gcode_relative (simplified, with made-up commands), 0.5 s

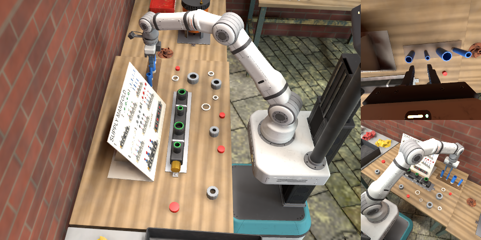R 627 -315 151, 0 0 -100, -5 -100 0, 33. Base. Camera 476 941 1276, 1 -63 -78, -100 -2 1

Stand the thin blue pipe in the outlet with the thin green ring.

G91 G1 X10.2 Y-17.1 Z-9.5
